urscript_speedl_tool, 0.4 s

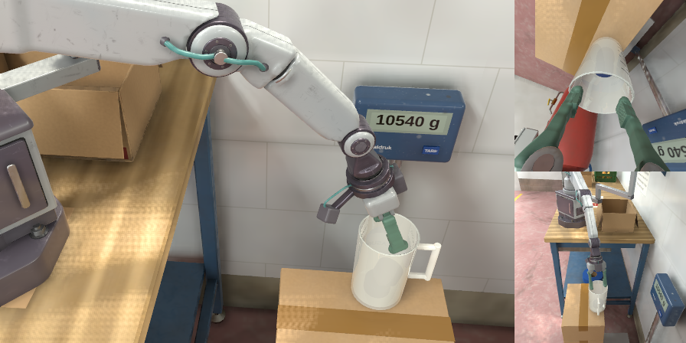R 215 655 614, 38 92 7, -18 0 98, 56. Camera 1458, 0 66 76, 100 0 0

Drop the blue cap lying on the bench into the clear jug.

speedl(in_tool([-0.054, 0.000, -0.178, 0.00, 0.00, 0.00]), a=5)
rq_move(11)
